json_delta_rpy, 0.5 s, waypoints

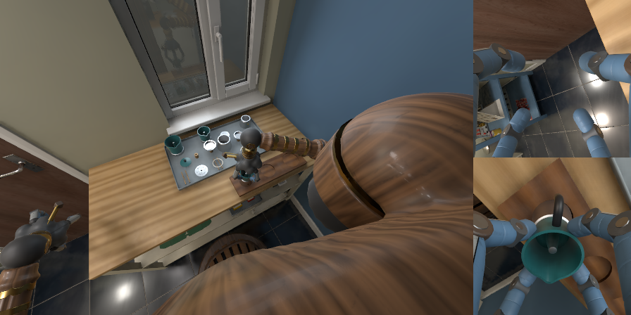R 409 -266 119, 1 0 -100, 14 -99 0, 58, tips 0 -38 178, 39 -2 177, 3 39 177, -38 3 176. L 559 579 154, 59 40 -70, 28 -92 -29, 90, tips 0 55 179, 54 0 179, 0 -55 179, -54 0 179. Base. Head -29 57. Camera 92 -32 859, 48 -27 -83, -48 -88 0

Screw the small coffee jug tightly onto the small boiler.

{"right": {"position": {"x": 0.6, "y": 0.1, "z": -19.0}, "rotation": {"roll": -0.2, "pitch": 0.5, "yaw": -7.8}, "grip": 0.22, "thumb": {"thumb_x": 0.0, "thumb_y": 24.7, "thumb_z": -10.9}, "index": {"index_x": -37.2, "index_y": 2.1, "index_z": -18.1}, "middle": {"middle_x": -2.8, "middle_y": -35.4, "middle_z": -17.1}, "ring": {"ring_x": 32.6, "ring_y": -2.9, "ring_z": -15.6}}, "left": {"position": {"x": 0.4, "y": -0.3, "z": 0.2}, "rotation": {"roll": 0.1, "pitch": 0.0, "yaw": 0.0}, "index": {"index_x": -0.2, "index_y": 0.0, "index_z": -0.4}, "middle": {"middle_x": 0.0, "middle_y": 0.2, "middle_z": 0.3}, "ring": {"ring_x": 0.2, "ring_y": 0.0, "ring_z": -0.4}}, "base": {"forward": 0.2, "left": 0.2, "turn_left": 0.0}}
